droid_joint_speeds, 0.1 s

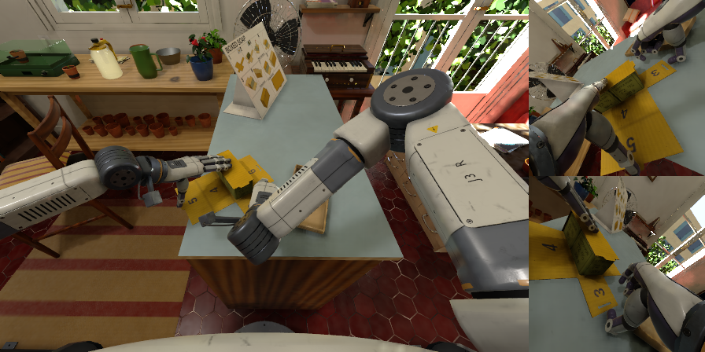R joints 99 3 -121 124 -141 102 -41, 443 5 863, 34 -6 -94, 92 -17 34, 36, tips 15 12 112, 15 81 113, 6 44 74, -10 40 66, -21 39 60. L joints 57 68 -68 122 74 -40 2, 488 180 879, 13 -15 -98, -63 75 -20, 96, tips 17 31 114, 27 -145 95, 4 -155 100, -18 -145 96, -38 -122 87. Torso joints 634. Base. Head 0 49. Camera 127 0 1343, 66 0 -75, 0 -100 0

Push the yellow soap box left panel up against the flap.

[0.03, 0.01, 0.03, -0.07, 0.03, -0.06, -0.07, 0.62, 0.000, 0.000, 0.000, 0.000, 0.000, 0.000, 0.000, 0.000, 0.000, 0.000, 0.000, 0.000, 0.000, 0.000, 0.000, 0.00, -0.01, 0.00, -0.02, 0.01, 0.00, -0.02, 0.00, 0.000, 0.000, 0.000, 0.000, 0.000, 0.000, 0.000, 0.000, 0.000, 0.000, 0.000, 0.000, 0.000, 0.000, 0.000, 0.000, 0.000, 0.000, 0.00, 0.00, 0.00]
